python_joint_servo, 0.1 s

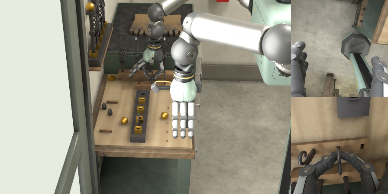R joints 95 60 -117 98 -63 -3 129, 515 -382 930, 7 1 -100, 100 -3 7, 0, tips 0 -11 144, 23 98 133, 0 6 146, -23 98 133. L joints 154 58 -142 127 -78 28 -123, 409 338 1183, 0 0 -100, 0 -100 0, 126, tips 0 76 145, 23 -74 147, 0 -74 147, -23 -74 147. Torso joints 837. Base. Camera 479 1578 2025, 3 -85 -52, -100 -3 -1
right.servo_j([1.652, 1.041, -2.049, 1.708, -1.097, -0.050, 2.248])
right.gripper.move(0.000)
right.move_thumb(0.000, -0.011, 0.144)
right.move_index(0.023, 0.098, 0.133)
right.move_middle(0.000, 0.006, 0.146)
right.move_ring(-0.023, 0.098, 0.133)
left.servo_j([2.693, 1.007, -2.477, 2.213, -1.360, 0.480, -2.142])
left.gripper.move(0.126)
left.move_thumb(0.000, 0.076, 0.145)
left.move_index(0.023, -0.074, 0.147)
left.move_middle(0.000, -0.074, 0.147)
left.move_ring(-0.023, -0.074, 0.147)
torso.move(0.837)
base.move(0.000, 0.000, 0.000)

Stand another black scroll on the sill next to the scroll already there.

right.servo_j([1.704, 1.052, -2.056, 1.735, -1.132, -0.032, 2.263])
right.move_thumb(0.000, 0.007, 0.134)
right.move_index(0.023, 0.092, 0.138)
right.move_middle(0.000, -0.021, 0.128)
right.move_ring(-0.023, 0.092, 0.138)
left.servo_j([2.693, 1.008, -2.478, 2.215, -1.360, 0.478, -2.141])
torso.move(0.838)
